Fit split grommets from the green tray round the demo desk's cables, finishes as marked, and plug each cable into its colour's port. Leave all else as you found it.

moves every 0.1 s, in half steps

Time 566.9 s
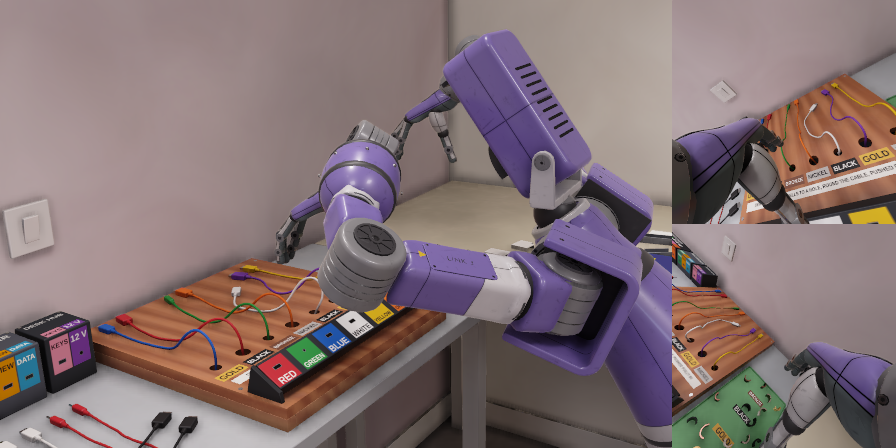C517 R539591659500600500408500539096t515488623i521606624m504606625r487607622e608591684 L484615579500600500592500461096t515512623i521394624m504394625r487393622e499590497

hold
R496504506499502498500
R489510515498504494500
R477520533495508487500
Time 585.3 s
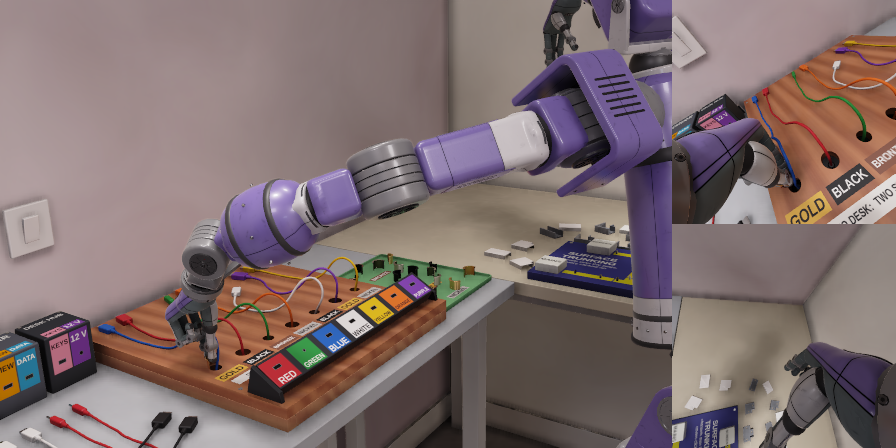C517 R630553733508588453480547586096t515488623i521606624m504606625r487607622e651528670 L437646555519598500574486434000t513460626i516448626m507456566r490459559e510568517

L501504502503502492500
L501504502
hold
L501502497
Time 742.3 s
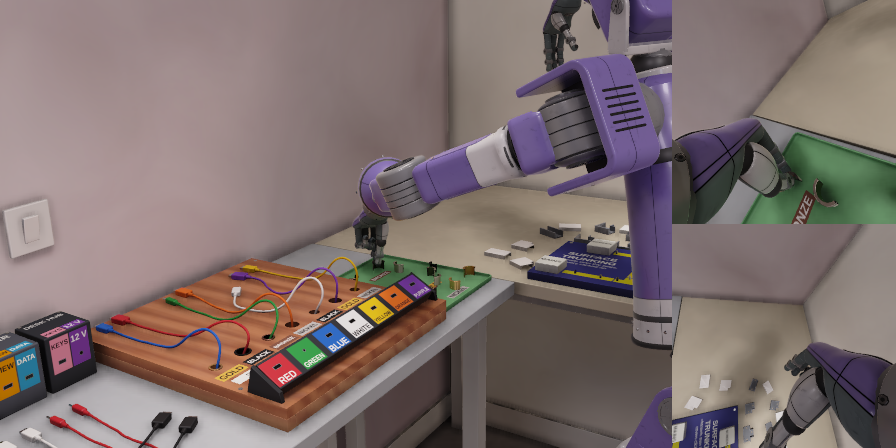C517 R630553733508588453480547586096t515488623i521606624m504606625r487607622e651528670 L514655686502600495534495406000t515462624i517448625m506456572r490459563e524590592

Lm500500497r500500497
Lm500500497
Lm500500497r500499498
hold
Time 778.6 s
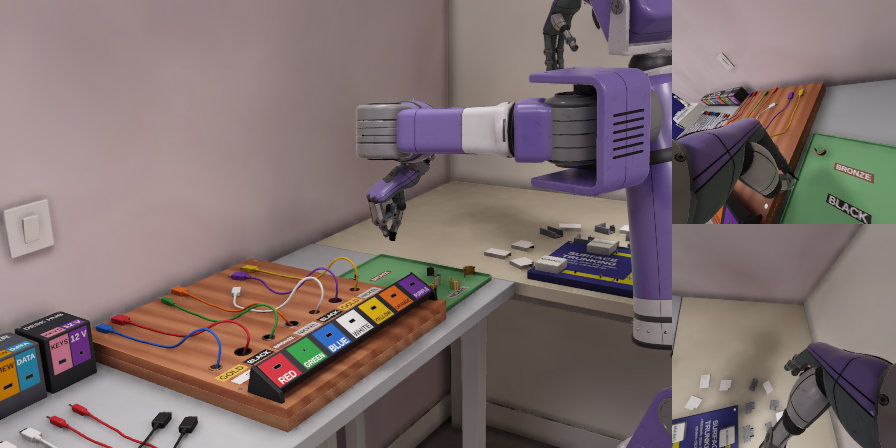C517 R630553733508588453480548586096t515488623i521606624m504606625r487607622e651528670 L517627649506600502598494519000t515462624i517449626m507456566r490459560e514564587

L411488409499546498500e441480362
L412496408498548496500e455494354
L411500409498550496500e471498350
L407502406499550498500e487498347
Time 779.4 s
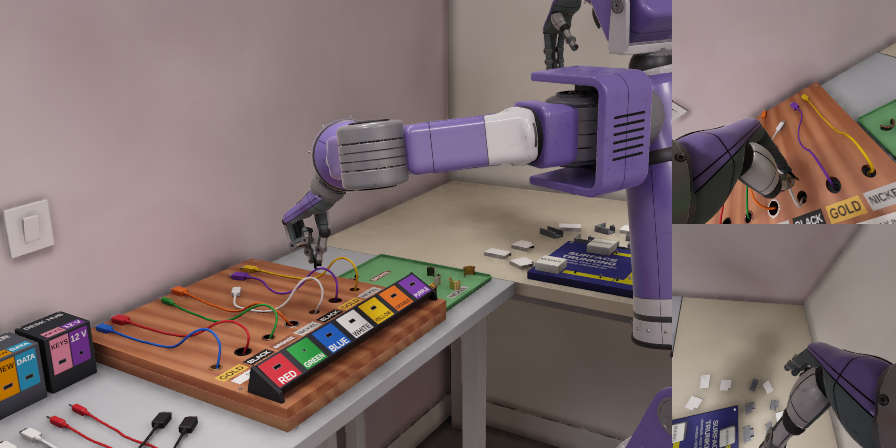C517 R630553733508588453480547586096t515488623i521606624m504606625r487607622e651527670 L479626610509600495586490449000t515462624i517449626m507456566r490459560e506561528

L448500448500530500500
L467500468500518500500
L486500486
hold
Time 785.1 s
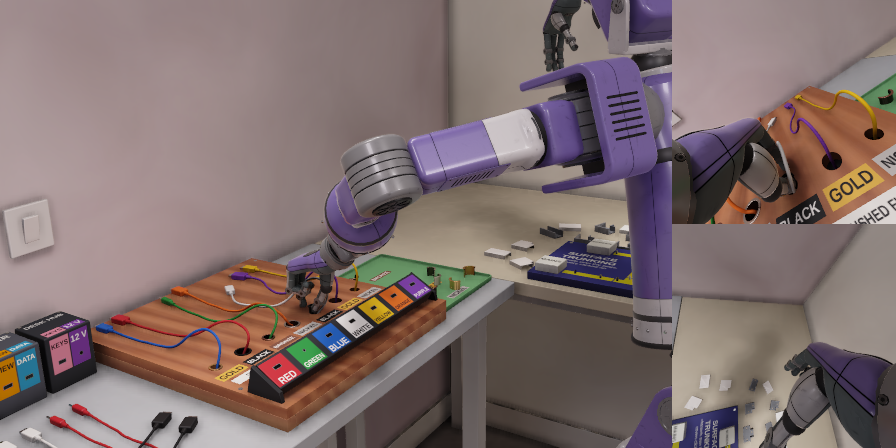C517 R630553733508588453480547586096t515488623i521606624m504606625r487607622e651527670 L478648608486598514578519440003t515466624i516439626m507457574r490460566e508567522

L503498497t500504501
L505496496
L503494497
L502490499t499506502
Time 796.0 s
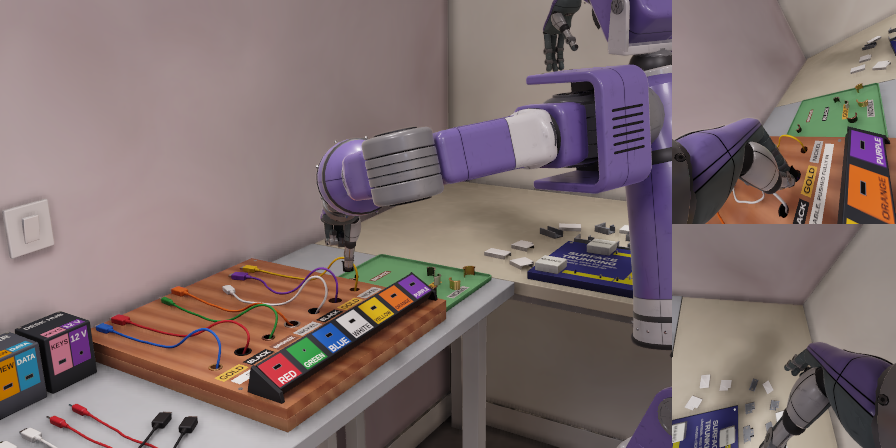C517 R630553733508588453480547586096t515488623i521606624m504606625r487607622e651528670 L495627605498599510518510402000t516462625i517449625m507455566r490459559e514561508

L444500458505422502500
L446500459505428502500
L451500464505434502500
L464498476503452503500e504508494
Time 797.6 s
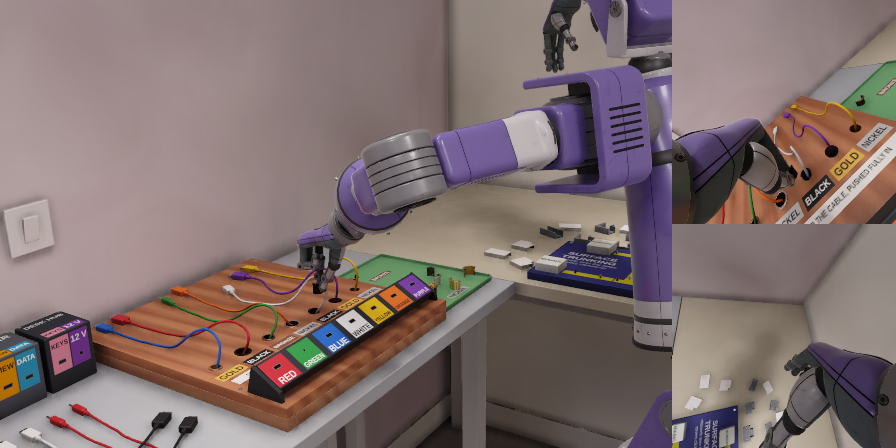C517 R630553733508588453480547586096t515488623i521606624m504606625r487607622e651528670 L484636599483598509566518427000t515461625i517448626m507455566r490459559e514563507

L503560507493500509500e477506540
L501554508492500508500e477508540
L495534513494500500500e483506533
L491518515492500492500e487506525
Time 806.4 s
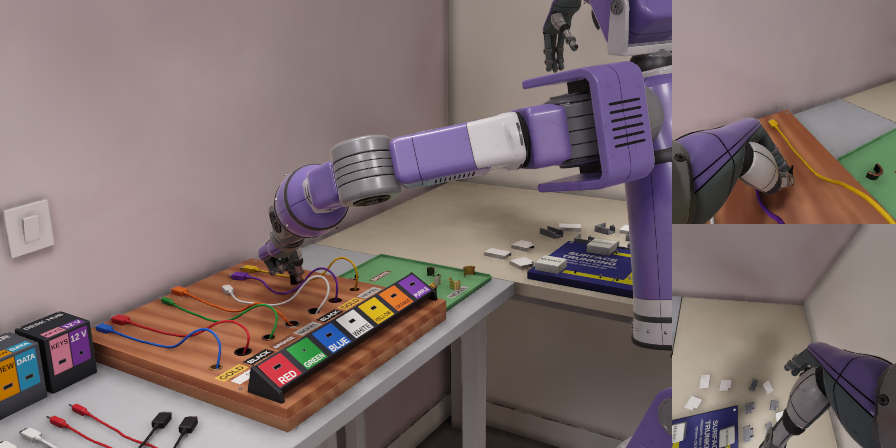C517 R630553733508588453480547586096t515488623i521606624m504606625r487607622e651528670 L471645638529590531572501430000t515461625i516448626m507456567r490459559e504571545

hold
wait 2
L502502499501502502500
L502506499503504501500
L500508500503504501500
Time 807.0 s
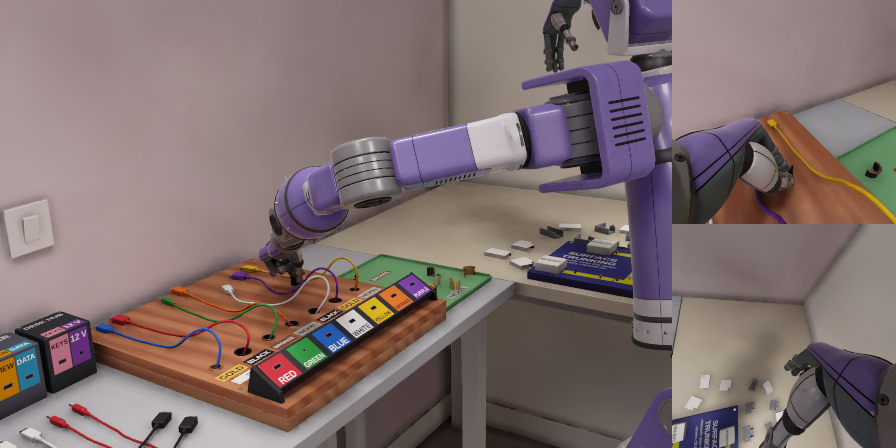C517 R630553733508588453480547586096t515488623i521606624m504606625r487607622e651528670 L471646638529590532571503429000t515461625i516448626m507456567r490459559e504572545

L500508500503502501500
L500506500
hold
L500502500
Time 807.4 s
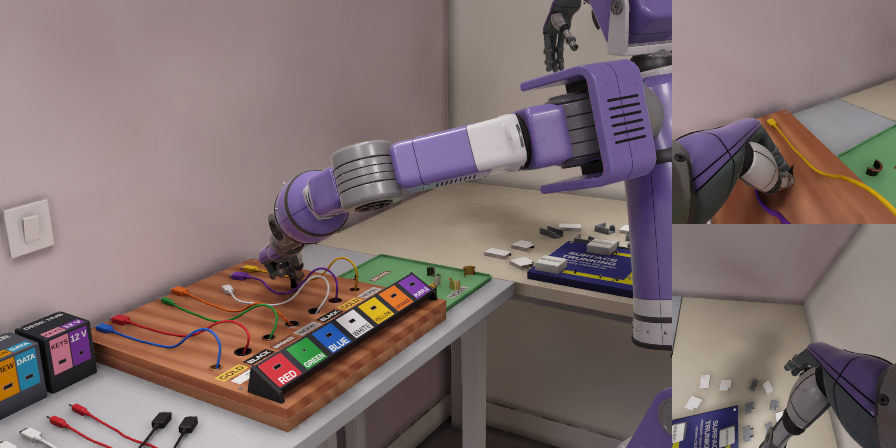C517 R630553733508588453480547586096t515488623i521606624m504606625r487607622e651528670 L471647638529590533570503429000t515461625i516448626m507456567r490459559e504573545

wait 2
Lt501494498i500501499
Lt500498500i500501500
Lt500501500i500499500
Lt500501500i500498501
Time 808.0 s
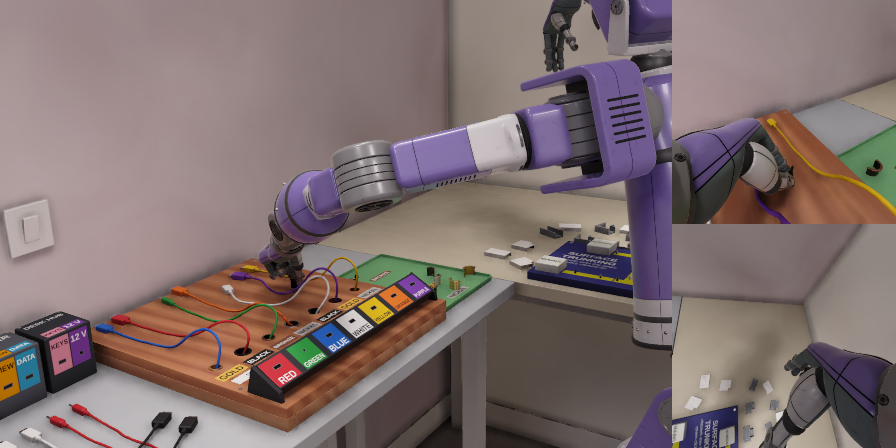C517 R630553733508588453480547586096t515488623i521606624m504606625r487607622e651528670 L471647638529590533570504429000t515463625i517448626m507456567r490459559e504573545

Lt500502500
Lt500502500i499497501
Lt500505500i498492500m500500501r500500501
Lt500505500i498490499m500500504r500501504
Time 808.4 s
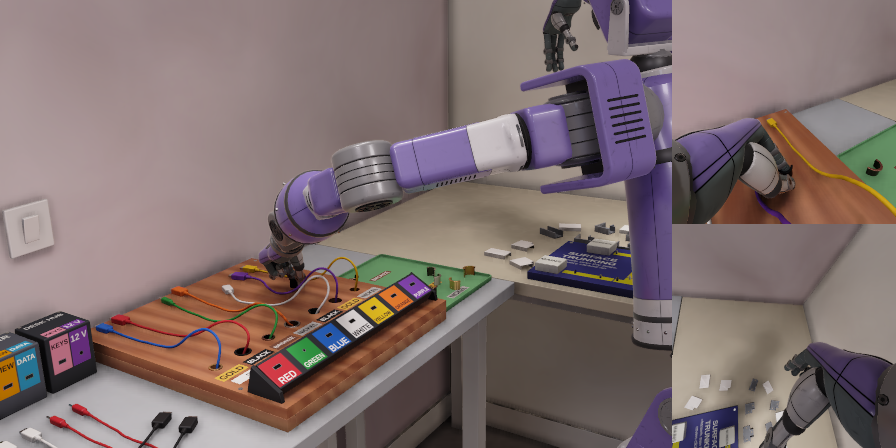C517 R630553733508588453480547586096t515488623i521606624m504606625r487607622e651528670 L471647638529590533570503429001t515466625i516443627m507457567r490459560e504573545

Lt500502500i499489498m500500506r500501505
Li499491496r500501504
Li500498499r500500503
Li500503501m499500502
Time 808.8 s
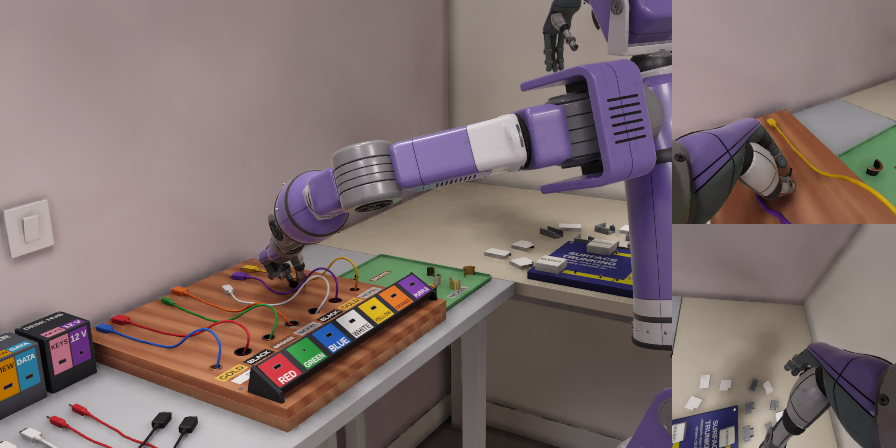C517 R630553733508588453480547586096t515488623i521606624m504606625r487607622e651528670 L471647638529590533570503429007t515467625i515435624m507457573r490460565e504573545

hold
hold
Li500502500
hold
L502500499
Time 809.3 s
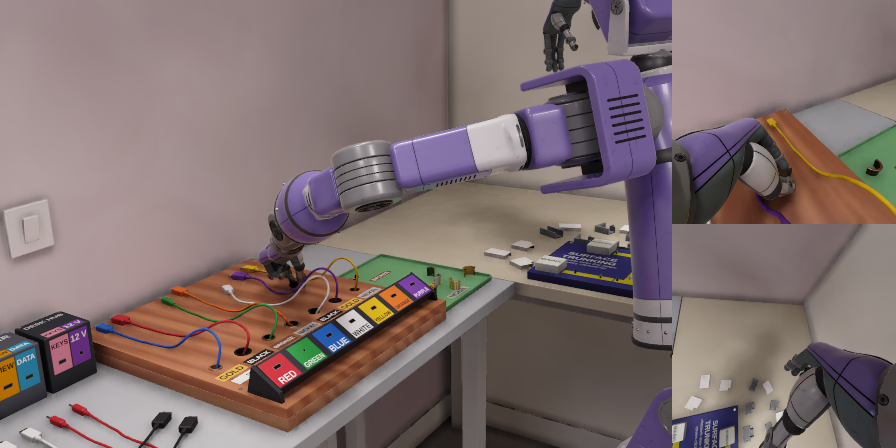C517 R630553733508588453480547586096t515488623i521606624m504606625r487607622e651528670 L471647638529590533570503429005t515467625i515439625m506457574r490460566e504573545

Lt500500499
L501500497
hold
hold
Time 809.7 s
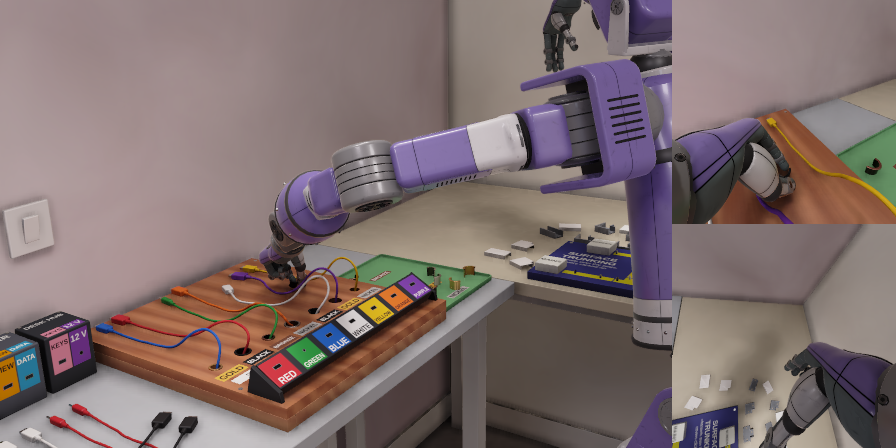C517 R630553733508588453480547586096t515488623i521606624m504606625r487607622e651528670 L471647638529590533570504429004t515467624i515439625m506457574r490460566e504573545

L500498500
L500494500
L499488498
L499484498
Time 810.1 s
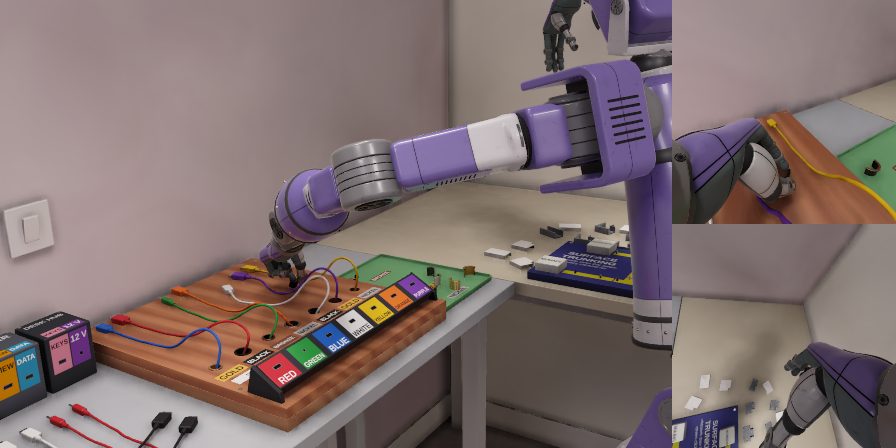C517 R630553733508588453480547586096t515488623i521606624m504606625r487607622e651528670 L471646638529590533570503429004t515467624i515439625m506457574r490460566e504572544

L497482497
L497480497
L499480498
L500482500
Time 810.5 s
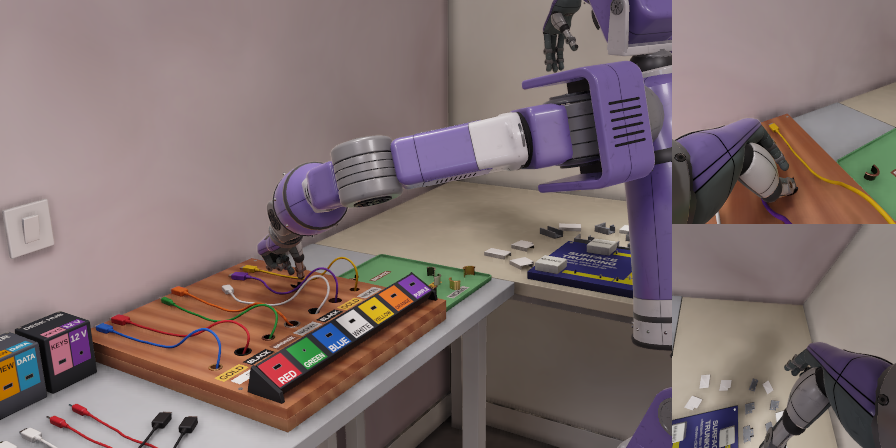C517 R630553733508588453480547586096t515488623i521606624m504606625r487607622e651528670 L471642637529590533570503429004t515467624i515439625m506457574r490460566e504570543

L499488498e499488498
L499492498
hold
L500500500
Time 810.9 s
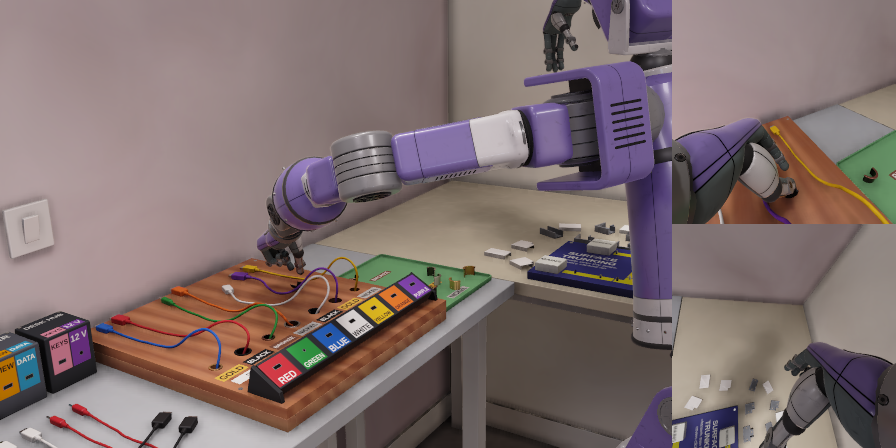C517 R630553733508588453480547586096t515488623i521606624m504606625r487607622e651528670 L470640637529590533570503429004t515467624i515439625m506457574r490460566e504569542

hold
hold
hold
hold
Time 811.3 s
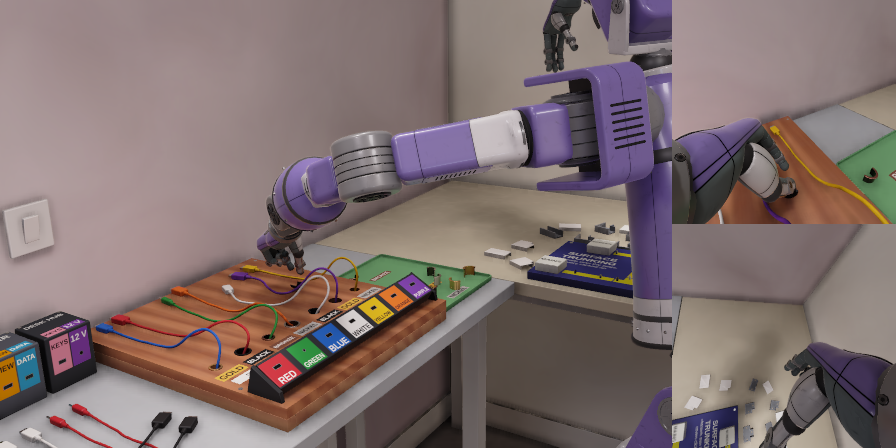C517 R630553733508588453480547586096t515488623i521606624m504606625r487607622e651528670 L470640637529590533570503429004t515467624i515439625m506457574r490460566e504569542

L500492500498500501500
L500480500496500502500
L501462497493500503500
L502452490487498505500
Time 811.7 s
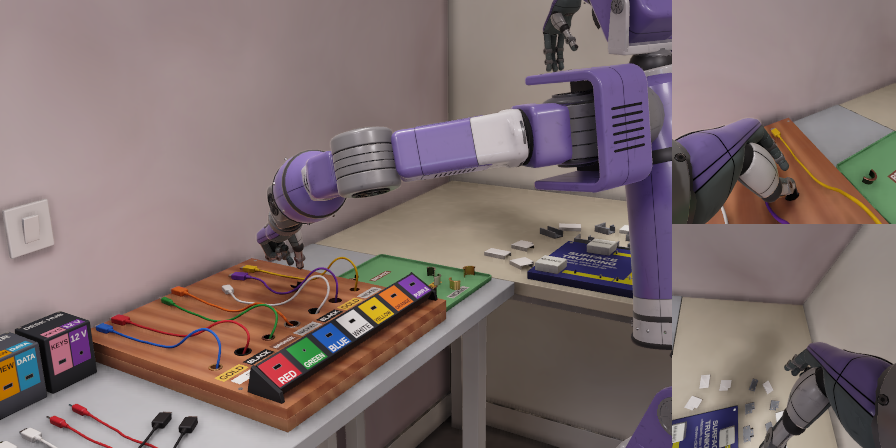C517 R630553733508588453480547586096t515488623i521606624m504606625r487607622e651528670 L470636637527591530570502429004t515467624i515439625m506457574r490460566e504566541

L507458469482496509500
L509472444480492515500
L511484428481490517500
L512494424481492517500
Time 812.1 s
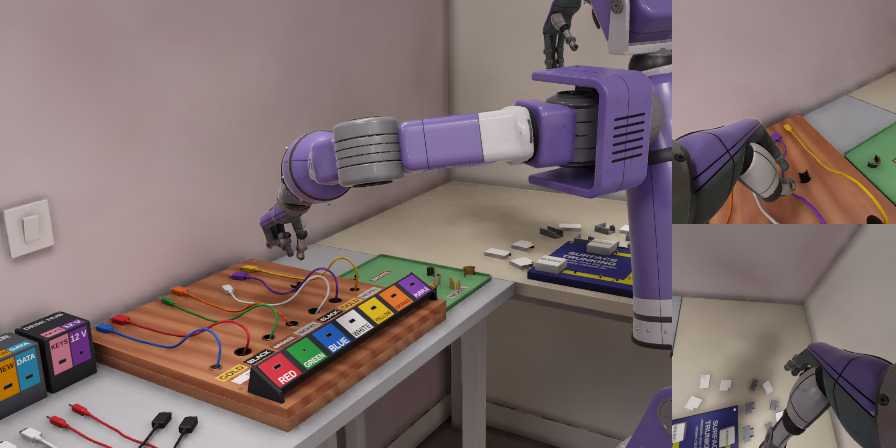C517 R630553733508588453480547586096t515488623i521606624m504606625r487607622e651528670 L472629626517597519574500433004t515467624i515439625m506457574r490460566e505561532

L512498424481492517500
L511498426481492517500
L510500431482492514500
L509502442485494511500
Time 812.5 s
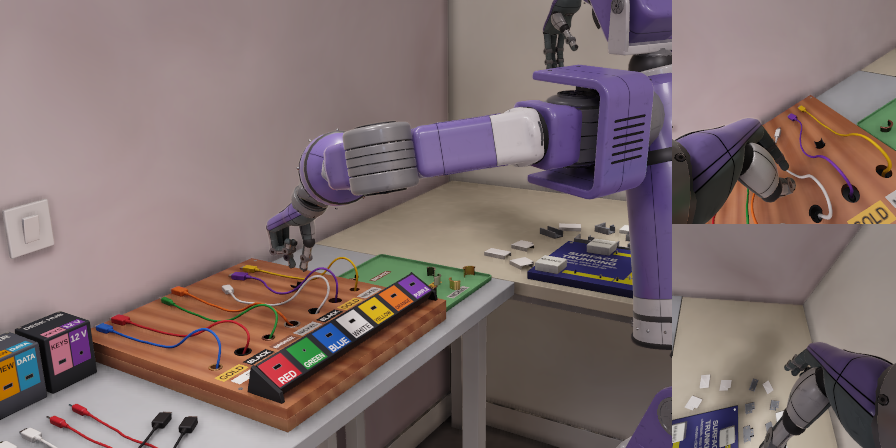C517 R630553733508588453480547586096t515488623i521606624m504606625r487607622e651528670 L474629608503600505578501438004t515467624i515439625m506457574r490460566e509561518

L506502461488496507500
L503502475
L502500488496500502500
hold
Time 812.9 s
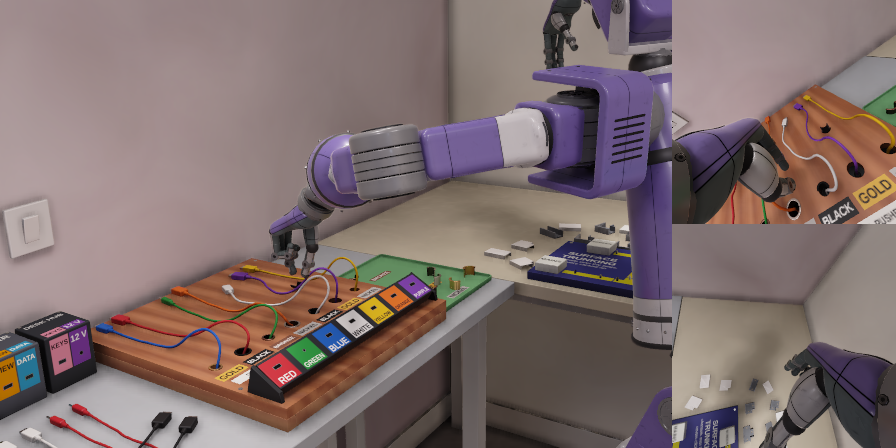C517 R630553733508588453480547586096t515488623i521606624m504606625r487607622e651528670 L474629603500600500579500439004t515467624i515439625m506457574r490460566e510561516

hold
hold
hold
L499496509
L498492522500504500500
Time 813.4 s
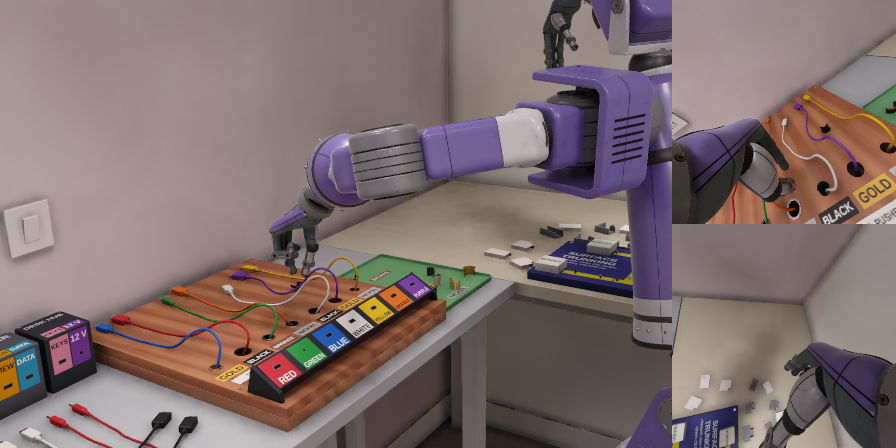C517 R630553733508588453480547586096t515488623i521606624m504606625r487607622e651528670 L474628603500600500579500439004t515467624i515439625m506457574r490460566e510561517

L496492549500510500500
L494494574500514500500e476490562
L491498594500516500500e472486585
L489500609501520502500e476488599
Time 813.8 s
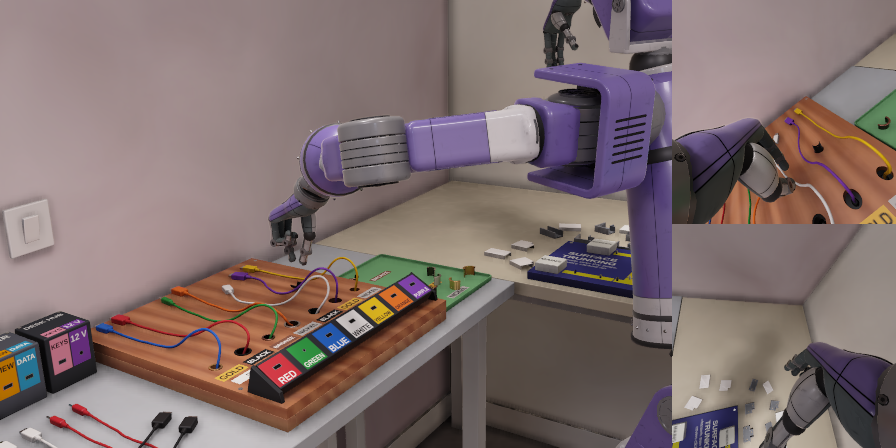C517 R630552733508588454480547586096t515488623i521606624m504606625r487607622e651527670 L473627618500600500573500431004t515467624i515439625m506457574r490460566e505559530

L493518603503520503500e484500593
L494528591509520507500
L495542556513516510500
L497552525513510512500
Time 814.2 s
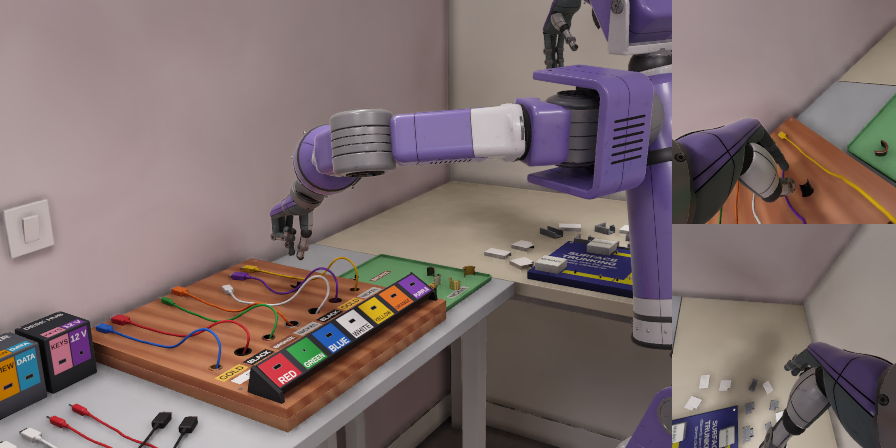C517 R630553733508588453480547586096t515488623i521606624m504606625r487607622e651528670 L472633637496600505562506422004t515467624i515439625m506457574r490460566e503561546

L500542504511506511500
L502526499509504505500
hold
L500504500
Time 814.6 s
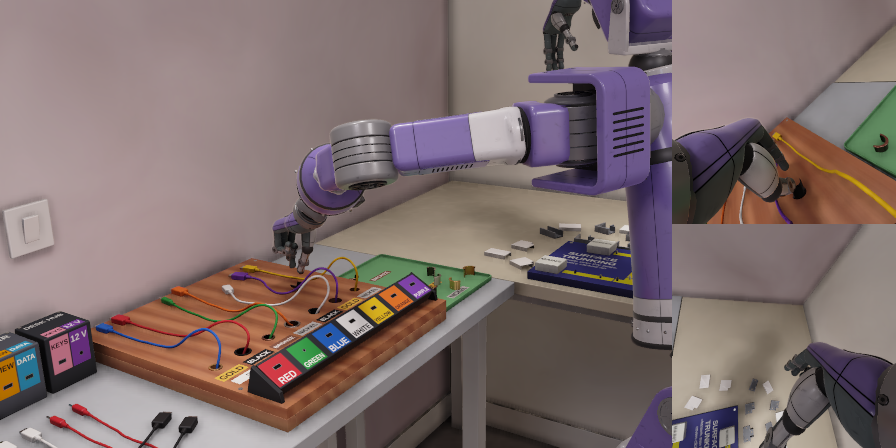C517 R630553733508588453480547586096t515488623i521606624m504606625r487607622e651528670 L472639638492599511559514421004t515467624i515439625m506457574r490460566e503565546

hold
hold
L500496500496506502500t500504500i499497500
L500488500493516505500t500508500i499492500
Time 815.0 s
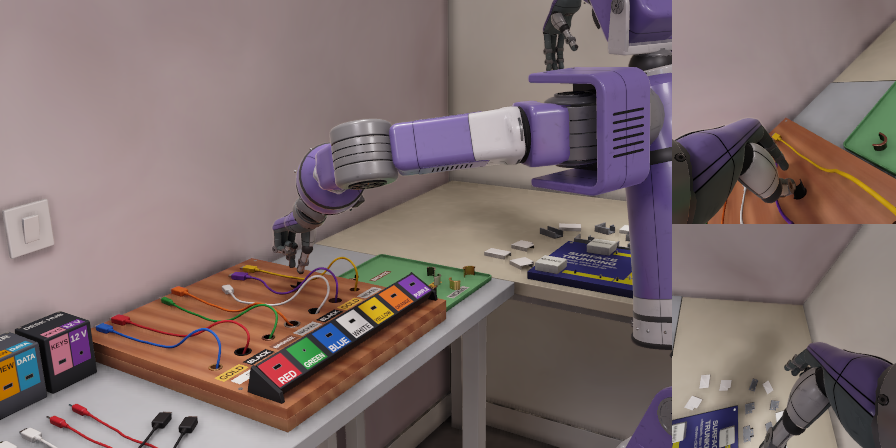C517 R630553733508588453480547586096t515488623i521606624m504606625r487607622e651528670 L471639638492599510556513418007t515469624i515438625m506456574r490460566e503565546

L501478502488530507500
L502472499483542511500i500495500
L504468500482548514500e499466507
L506468498482554518500
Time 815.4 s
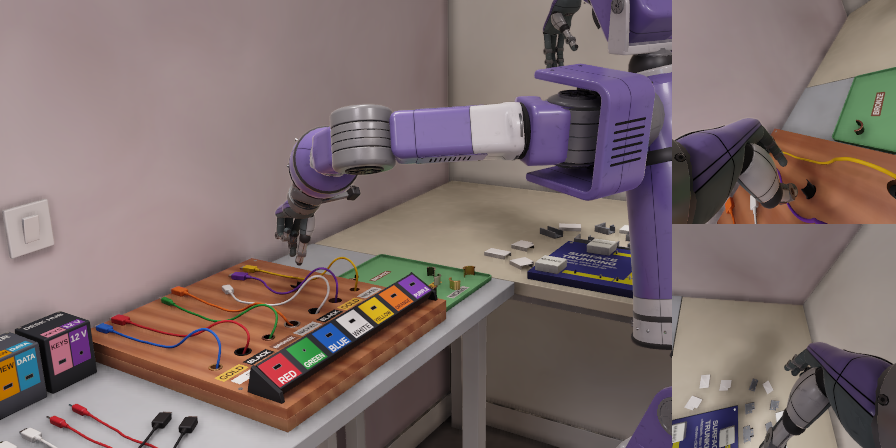C517 R630553733508588453480547586096t515488623i521606624m504606625r487607622e651528670 L472633638484599502528506404016t515475624i515432625m506456574r490460566e503559547

L506472493485558521500
L507484486488558522500
L509498485495558524500
L510512483502560525500
